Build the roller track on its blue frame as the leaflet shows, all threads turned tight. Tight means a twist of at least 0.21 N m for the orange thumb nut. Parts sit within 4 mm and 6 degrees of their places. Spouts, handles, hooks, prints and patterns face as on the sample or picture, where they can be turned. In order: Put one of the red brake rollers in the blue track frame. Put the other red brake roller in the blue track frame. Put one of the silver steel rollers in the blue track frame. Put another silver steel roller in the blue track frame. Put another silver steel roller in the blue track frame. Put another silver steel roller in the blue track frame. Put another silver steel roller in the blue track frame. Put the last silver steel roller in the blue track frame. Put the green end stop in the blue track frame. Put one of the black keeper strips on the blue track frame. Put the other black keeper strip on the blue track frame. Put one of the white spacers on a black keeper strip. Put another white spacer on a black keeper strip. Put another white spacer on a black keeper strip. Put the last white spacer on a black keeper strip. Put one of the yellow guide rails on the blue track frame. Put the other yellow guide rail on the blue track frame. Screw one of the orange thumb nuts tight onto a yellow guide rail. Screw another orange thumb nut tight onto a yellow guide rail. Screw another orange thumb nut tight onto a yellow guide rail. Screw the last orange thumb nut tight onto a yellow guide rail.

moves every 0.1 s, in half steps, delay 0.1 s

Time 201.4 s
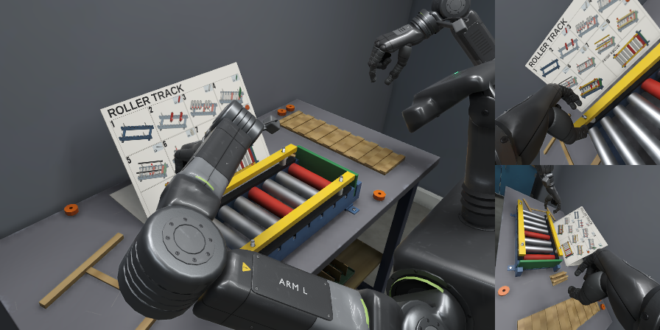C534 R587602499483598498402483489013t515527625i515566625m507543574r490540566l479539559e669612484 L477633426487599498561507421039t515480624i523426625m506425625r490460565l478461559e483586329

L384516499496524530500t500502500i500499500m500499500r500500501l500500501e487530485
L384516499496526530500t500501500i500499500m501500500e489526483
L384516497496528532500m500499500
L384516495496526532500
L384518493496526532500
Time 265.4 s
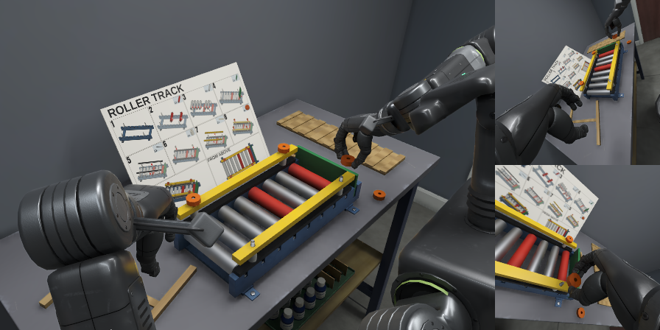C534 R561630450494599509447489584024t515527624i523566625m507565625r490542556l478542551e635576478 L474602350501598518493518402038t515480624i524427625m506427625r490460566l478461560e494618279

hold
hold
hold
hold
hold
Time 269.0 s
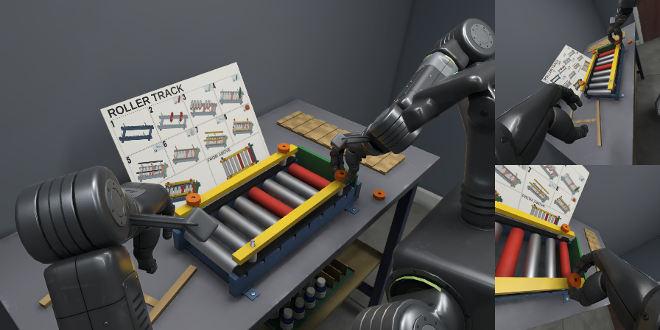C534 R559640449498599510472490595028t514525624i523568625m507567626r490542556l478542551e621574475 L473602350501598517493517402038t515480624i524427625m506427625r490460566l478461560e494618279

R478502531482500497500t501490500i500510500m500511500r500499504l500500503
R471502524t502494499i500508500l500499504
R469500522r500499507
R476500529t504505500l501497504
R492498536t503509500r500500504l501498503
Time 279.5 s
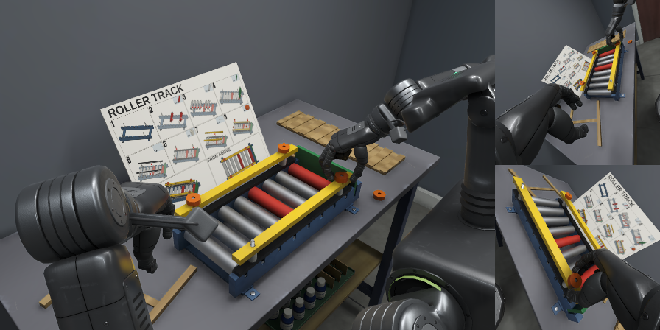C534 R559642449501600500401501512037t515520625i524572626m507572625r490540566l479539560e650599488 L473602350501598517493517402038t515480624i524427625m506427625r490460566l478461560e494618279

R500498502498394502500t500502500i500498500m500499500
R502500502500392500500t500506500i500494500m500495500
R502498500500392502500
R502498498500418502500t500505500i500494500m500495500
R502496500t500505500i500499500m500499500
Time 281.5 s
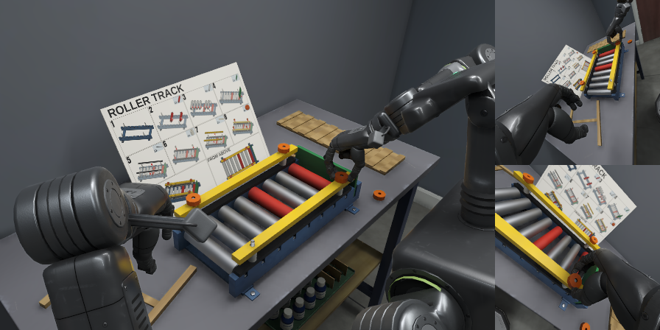C534 R559642449500600501421499561021t508528624i524564625m507565625r490541557l478541551e640590487 L473602350501598517493517402038t515480624i524427625m506427625r490460566l478461560e494619279

Rt514521493m499491496r500502499
R502498500500514500500t515528489i497486495m498488494
R500498500500538500500t515530488i497485495m499487494
R500498500500558500500t515530488
R500498500500568500500i497484494
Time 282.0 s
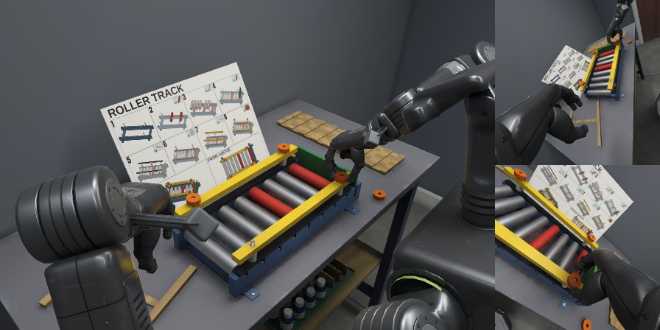C534 R559642450500600500427500568021t510529624i524564625m506564624r490543556l478542551e637588486 L473602350501598517493517402038t515480624i524427625m506427625r490460566l478461560e494618279

R500498500500570500500t516530488e432454468
R500498500500570500500
R500498500500570500500t517531487
R500498500500570500500e440464464
R502498500500558500500t522531487m498486494e458464463
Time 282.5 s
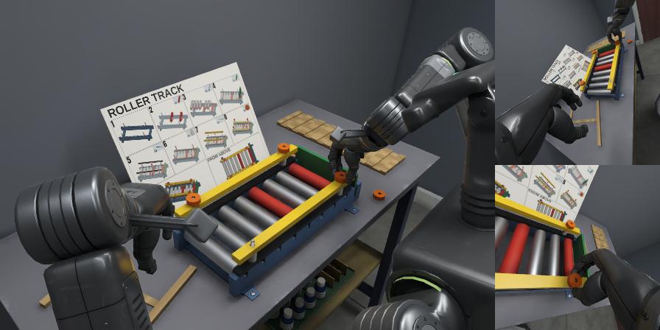C534 R559642449500600500473500596020t507529623i525563625m507565624r490543556l478542551e622579479 L473602350501598517493517402038t515480624i524427625m506427625r490460566l478461560e494619279

R502498500500534500500
hold
hold
hold
hold
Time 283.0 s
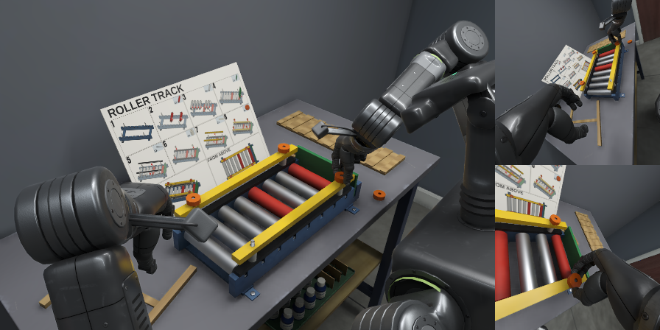C534 R559642449500600500498500600020t507529623i525563625m506565624r490543556l478542551e617575475 L473602350501598517493517402038t515480624i524427625m506427625r490460566l478461560e494619279

hold
Ri496484494
hold
hold
hold
hold
hold
Ri496483494
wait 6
Rt514518495i497490497m500492497
R500494500t501502500i500499500m500499500
R500488500t500499500i500501500m500501500
R504480502500500500500t501500500
R512462505500490500500t502500500i500501500
R523450511500478500500t502500500i500501500m500501500
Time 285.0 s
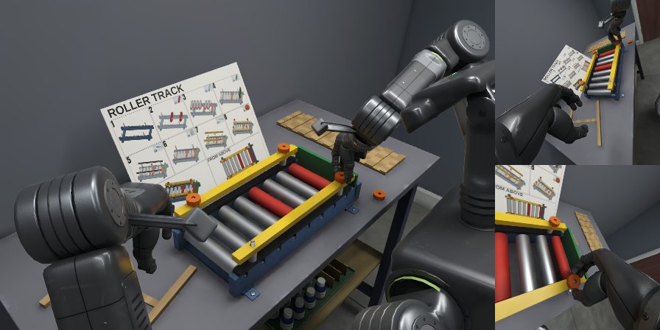C534 R559639450500600500497500600024t506527623i525565625m506567625r490543556l478542551e617574475 L473602350501598517493517402038t515480624i524427625m506427625r490460566l478461560e494619279

R537448520500468500500t503493500i500507500m500507500r500499502l500499501
R545456527500460500500t505491501i499509500m500509501r500496503l500500503
R549462527500456500500t506493501m500506500r500499505l501498504
R549468527500456500500r500499503l501498506e601538522
R549470527500456500500t503499500r500501505
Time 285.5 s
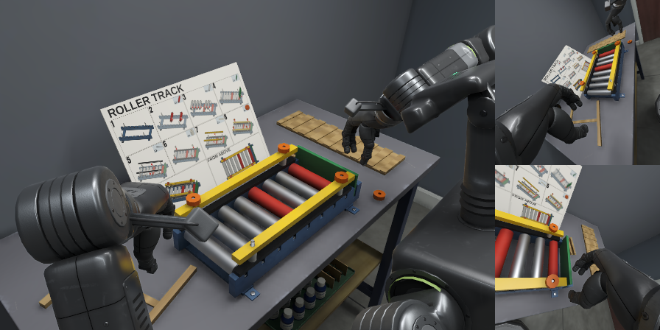C534 R569628455500600500465500594040t513519624i524574625m506574625r490541560l479540555e640580480 L473602350501598517493517402038t515480624i524427625m506427625r490460566l478461560e494619279

R547472525500456500500l500499504
R547476525500456500500r500501503
R545482527500458500500t501500500r500500502
R547492527500458500500
R545504527500456500500r500499501
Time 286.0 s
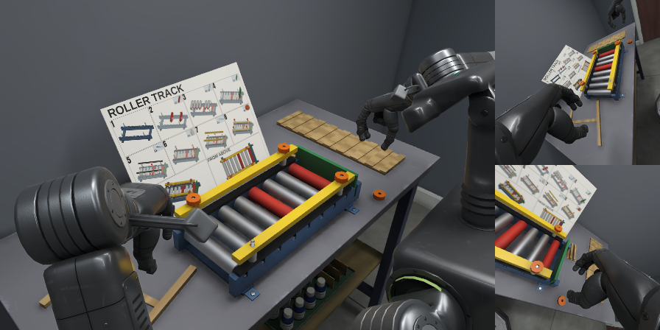C534 R578623461500600500437500577040t515519624i524574625m506574625r490541565l478539559e658591483 L473602350501598517493517402038t515480624i524427625m506427625r490460566l478461560e494619279

R543518523500456500500r500499501
R539528520500456500500
R531538516500456500500
R523544513500456500500
R517548511500458500500
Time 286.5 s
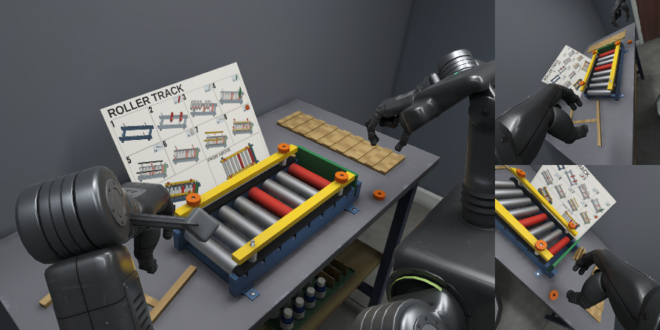C534 R588630466500600500411500546040t515519624i524574625m506574625r490540566l478539559e678613480 L473602350501598517493517402038t515480624i524427625m506427625r490460566l478461560e494619279

R516550509500458500500
R514554507500456500500
R512556507502456500500
R508558504502456500500
R506562502500458500500
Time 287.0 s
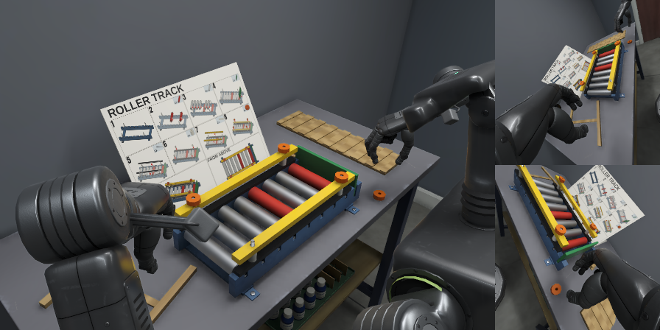C534 R590642467500600500401500516040t515519624i524574625m506574625r490540566l478539559e686622476 L473602350501598517493517402038t515480624i524427625m506427625r490460566l478461560e494619279

R506566502500460500500
R506568502500464502500
R504558502500472502500
R502542502500480500500
R500522502
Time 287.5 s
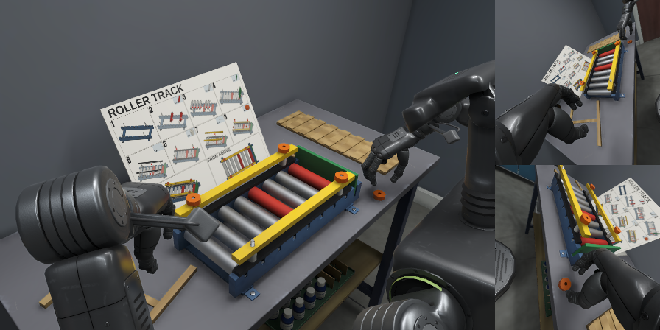C534 R591657468500600500401500486040t515519624i524574625m506574625r490540566l478539559e690627471 L473602350501598517493517402038t515480624i524427625m506427625r490460566l478461560e494619279

R500508500
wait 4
R500498500
hold
hold
R500506500
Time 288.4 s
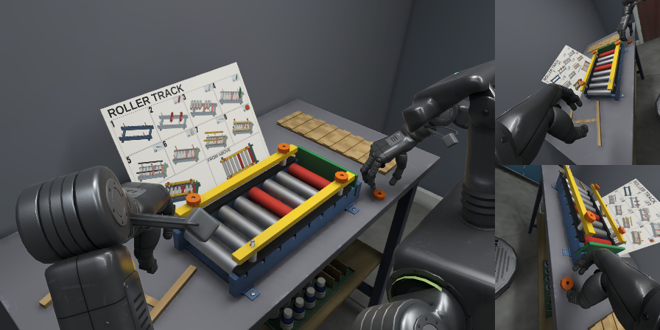C534 R591659468500600500401500484040t515519624i524574625m506574625r490540566l478539559e690627472 L473602350501598517493517402038t515480624i524427625m506427625r490460566l478461560e494619279

R500516500
R502530498
R502538500500502500500
R502534500
R502522500t500503500i500497500m500498500
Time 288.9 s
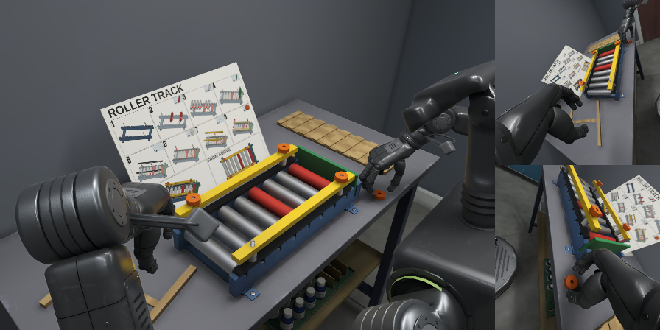C534 R591665468500600500401500484040t515519624i524574625m506574625r490540566l478539559e691627471 L473602350501598517493517402038t515480624i524427625m506427625r490460566l478461560e494619279

R500512500t500505500i500495500m500496500
R500506500i500495500
R500504500t500504500i500495500m501496500
Rt500504500i500495500m501496500
Rt500504500i500495500m500496500
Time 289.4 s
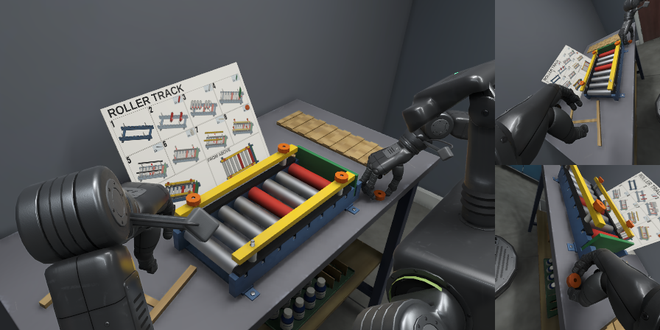C534 R591668468500600500401500485030t515524624i524568625m506570625r490540566l478539559e691627470 L473602350501598517493517402038t515480624i524427625m506427625r490460566l478461560e494619279

Rt500499500i500499500m500496500
Rm500496501
Rm500496501
Rt501506499i499497499m500500499
R500496500t501512498i499495499m500499498r500500498l501501498
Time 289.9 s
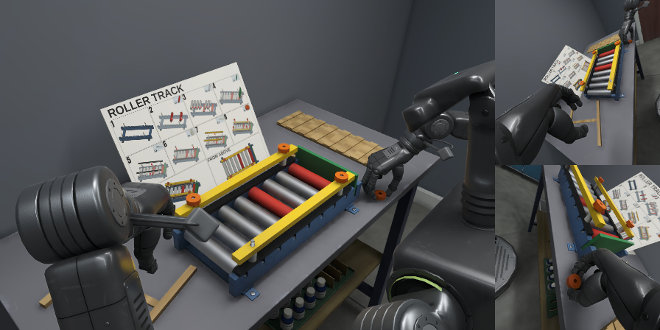C534 R591668468500600500401500484028t515523624i524566625m507565626r490540566l478539559e691627470 L473602350501598517493517402038t515480624i524427625m506427625r490460566l478461560e494619279

R500490500t501513497i499494499m500498498r500500497
R500470500t500510498r500500497l501501497
R500444498m499495498r500500497
R494418494i499493498r500500497l500500498
R483400487t501509498r500500497l500500498
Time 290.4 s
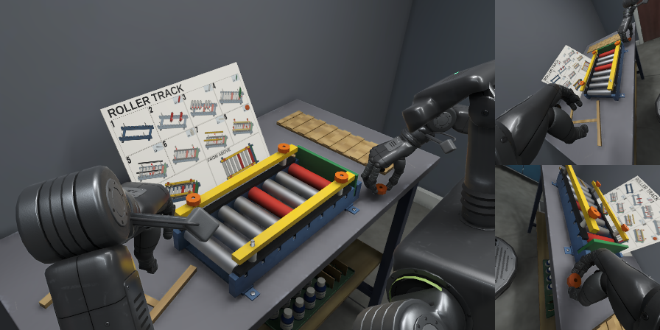C534 R591661468500600500401500484025t514526624i524565626m506566625r490540562l479540556e691627471 L473602350501598517493517402038t515480624i524427625m506427625r490460566l478461560e494619279

R469394476
R456398463i499495499m500496499r500501497l500501498e439442545
R445410451t501511498i499494499l500501498e429426544 Le500500500
R433426442t501510498r500501497l500501498e420416539
R426442436l500501498e408416535
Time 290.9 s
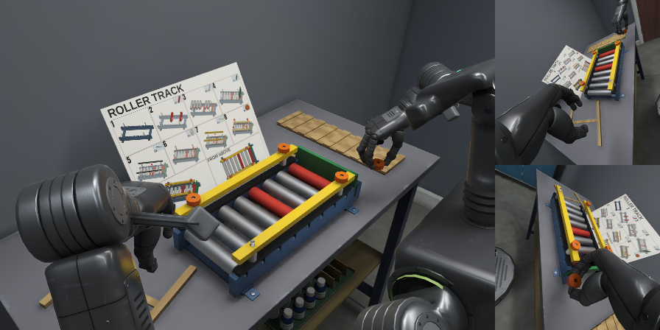C534 R581638460500600500401500484025t514526624i524565626m506566625r490541558l479541553e679616480 L474602350501598517493518402038t515480624i524427625m506427625r490460566l478461560e494618278

R418452431r499501498e400414526
R414464425500498502500e395416518
R414474423e391420508
R414480423t501512497m500495498r500501500e388428499
R412486425t502513496i499492497e382432489
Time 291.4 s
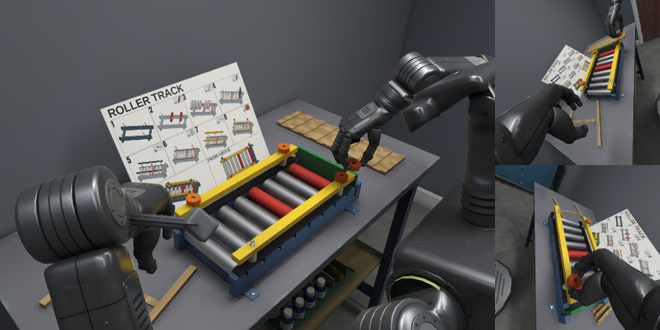C534 R561628442500600501401501484024t514526624i524565626m506566625r490542556l478542551e654595486 L473602350501598517493517402038t515480624i524427625m506427625r490460566l478461560e494619279

R412494425t501512497i499493497e385438481
R414496425t501513497i499492498e385444471
R414498423m500494498e386452465
R414500423t502514497i499492498e388458457
R414500425e393464452
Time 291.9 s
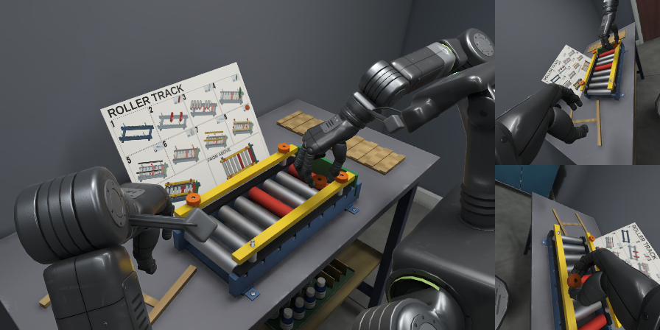C534 R539627424500600501401501484024t514526624i524565626m506566625r490543556l478542551e626580481 L473602350501598517493517402038t515480624i524427625m506427625r490460566l478461560e494619279

R414502425e395472446
R414502425e397478440
R414506425e400486436
R416506427e406492434
R426512434e418500437
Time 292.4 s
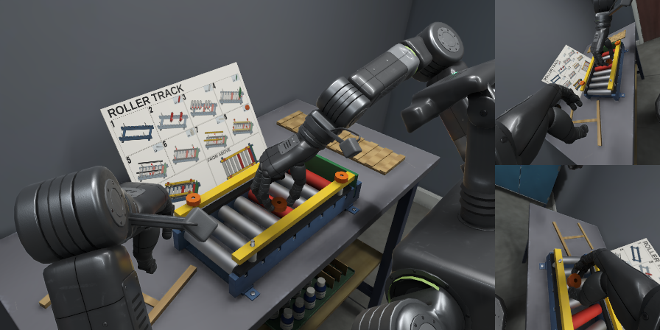C534 R517629406500600500401501484024t514526624i524565625m506565625r490543556l478542551e600574467 L473602350501598517493517402038t515480624i524427625m506427625r490460566l478461560e494618279

R441514448e435506448
R462516466e456508465
R483512483498500502500t502512497i499494498m500496499e477506483
R496506494t501510498m500497499e490502493
hold
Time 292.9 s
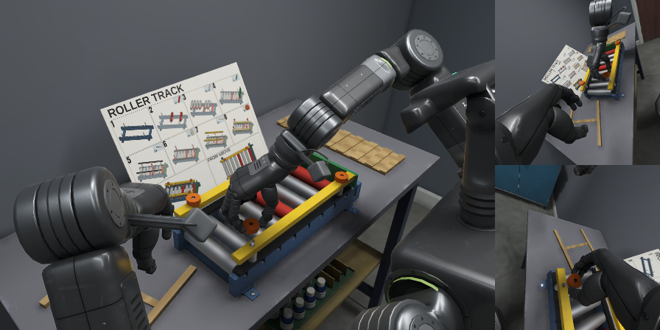C534 R506632396500600500401500484024t515526624i524565625m506566625r490543556l478542551e586575457 L473602350501598517493517402038t515480624i524427625m506427625r490460566l478461560e494619279

hold
hold
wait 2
R504496500
R506496500
hold
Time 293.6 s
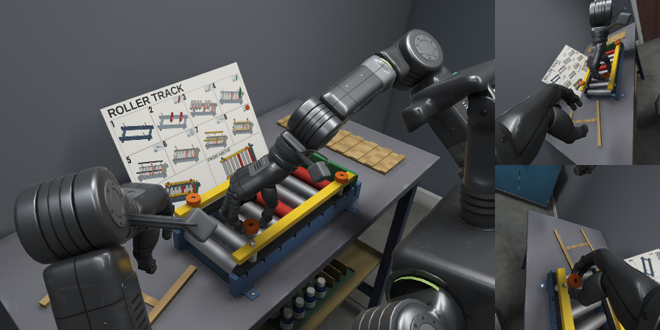C534 R506632396500600500401500484024t514526624i524565625m506566625r490543556l478542551e586575457 L473602350501598517493517402038t515480624i524427625m506427625r490460566l478461560e494618279

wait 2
R504502498498500498500
R506508496
R508518494496500498500
R510522495496500498500
R506520498
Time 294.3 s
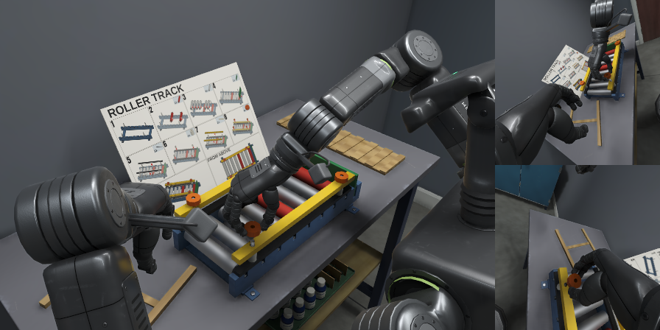C534 R507634395501600499401501484024t514526624i524565625m506566625r490543556l478542551e586575457 L473602350501598517493517402038t515480624i524427625m506427625r490460566l478461560e494618279

R502512502
R500510502
R500508502
R500512500
R502512500t502510498
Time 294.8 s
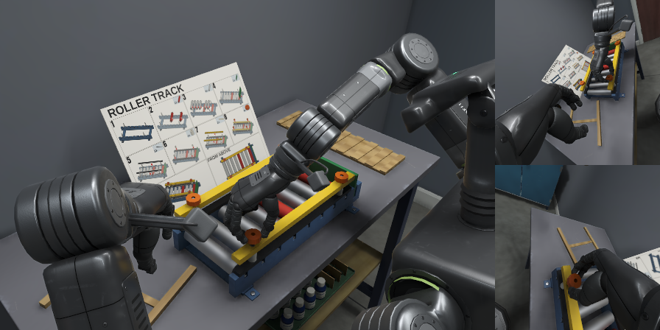C534 R507638395502600497401501484024t514526624i524565625m506566625r490543556l478542551e585577458 L473602350501598517493517402038t515480624i524427625m506427625r490460566l478461560e494618279

R504510500
R504502500
hold
hold
R502498500500540498500e501462456
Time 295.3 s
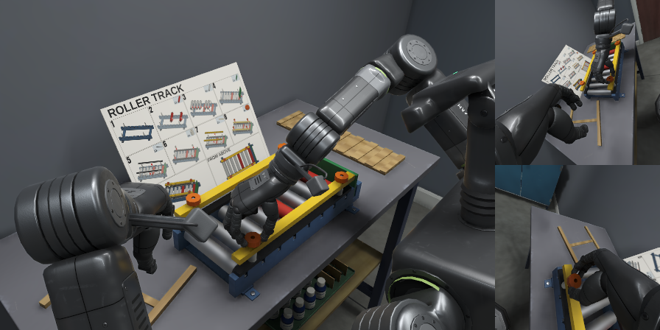C534 R507640395502600497401501484024t515526624i524564625m506566625r490543556l478542551e584578458 L473602350501598517493517402038t515480624i524427625m506427625r490460566l478461560e494618279

R502500500500580498500e488456431
R504500500502608500500e464482430
R502500500500610502500t502508498i499496499m500498499e441528452
R502498502500578502500t501503500i500498500m500499500e446538469
R502496502500538500500t501499500i500501500m500501500e467530488
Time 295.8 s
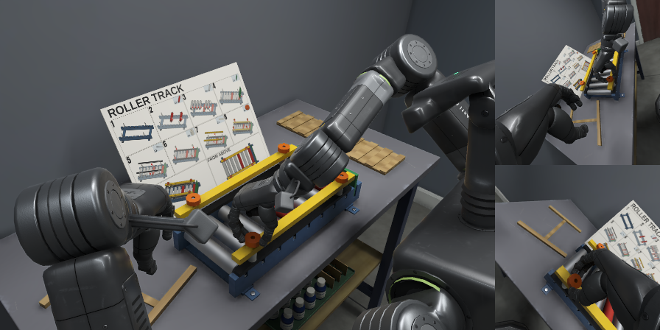C534 R507640395500600496413502550025t514526624i524564625m506566625r490543556l478542551e579574448 L473602350501598517493518402038t515480624i524427625m506427625r490460566l478461560e494618279

Rt501499500i500502500e484520501
R502496502t501499500i500503500m500502500e488518505
R492498508504500500500t501499500i500503500m500503500e488514499
R479502513508500500500t501496500i500506500m500505500r500500501l500500501
R470502506t501491499i500511500m500510500r500499502l501498503
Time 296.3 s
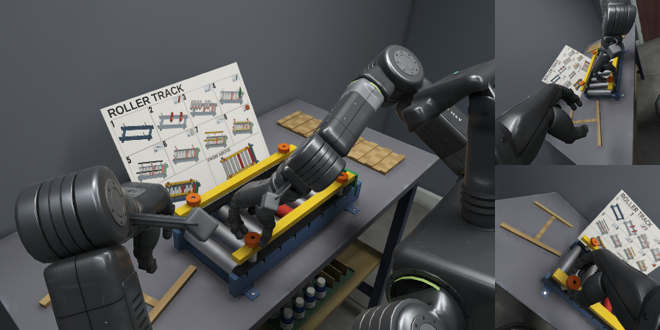C534 R506640396500600498418501557034t514519625i524568625m506569625r490543556l478542551e574580447 L473602350501598517493517402038t515480624i524427625m506427625r490460566l478461560e494618279

R466502498t501495499r500498506l500499503
R464502498t502501499r500499504l501498505
R466500506500500500500t503506499i499502500e481522491
R473498522t502510500r500500502l500500503e483532509
R482498535t500511500r500500502l500500502e495526522
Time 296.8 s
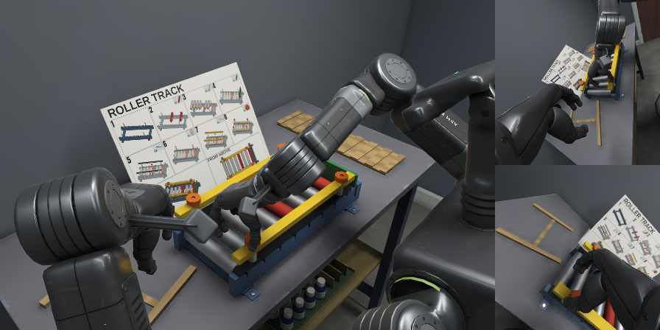C534 R498640397500600500418500557057t517506624i524578625m506578625r490541561l479539557e570582444 L473602350501598517493518402038t515480624i524427625m506427625r490460566l478461560e494618279

R500498542t498512500r500500502e506514528
R516498539t493510500r500500502
R532500528t491505500r500500502l501500501
R539500512t491499500
R541500492t493496500r500499501
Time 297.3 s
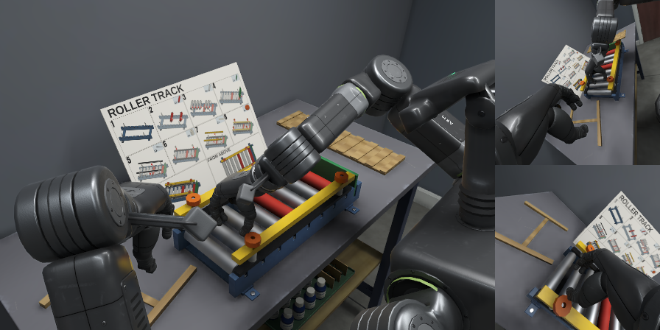C534 R499640404500600500418500558040t517524624i523578625m506578625r490541565l479539559e572586450 L473602351501598517493517402038t515480624i524427625m506427625r490460566l478461560e494618279

R533498478t496493500r500499501
R520498467t499492501
R506500460t502491501
R490498463t505492501
R476498471t509495501
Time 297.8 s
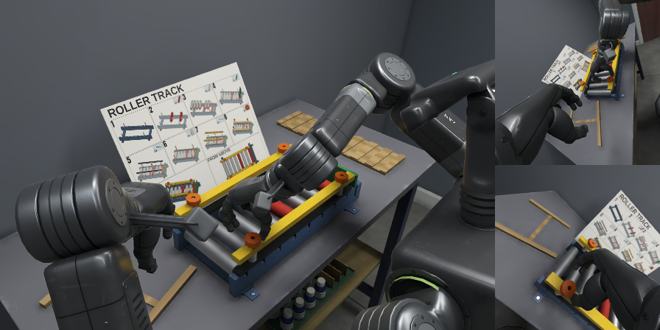C534 R504641399500600500418500557049t505514623i523578625m506578625r490540566l479539559e572584450 L473602350501598517493517402038t515480624i524427625m506427625r490460566l478461560e494619279

R467498488t512500501
R464500504t511506501
R471500524t508509501e496504498
R482498535t503511500
R500496540t500511500
